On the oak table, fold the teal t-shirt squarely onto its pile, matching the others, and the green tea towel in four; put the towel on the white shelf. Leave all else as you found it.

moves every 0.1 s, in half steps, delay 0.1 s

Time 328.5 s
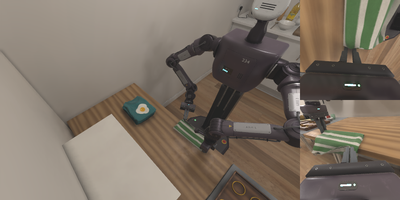C549 R561730399468520407405500533002e543665496 L583731340503600496571500570014e641630316

hold
L503510499500500500493
hold
hold
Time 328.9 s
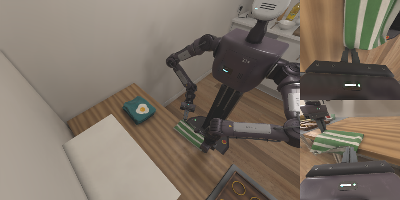C549 R561730399468520407405500533002e543665496 L583731340503600497571500570010e641630316

hold
L504508500498500499495
hold
hold
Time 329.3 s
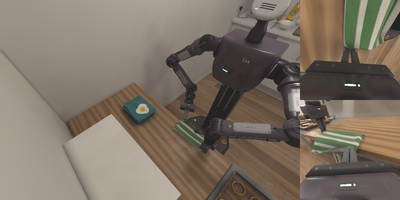C549 R561730399468520407405500533002e543665496 L583731340503600496571501570008e641630316

hold
hold
hold
hold
